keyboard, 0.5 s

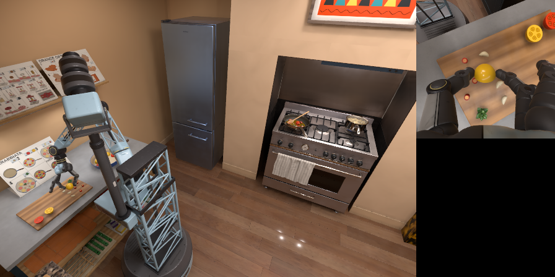R -1049 1202 1108, 19 88 -43, -83 -9 -56, 44, tips 0 -36 176, 30 110 167, 0 32 178, -30 111 167. Base. Camera 1288, 0 57 82, 100 0 0

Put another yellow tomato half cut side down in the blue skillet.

> d56 r14 w115 k1 q17 j1 x15
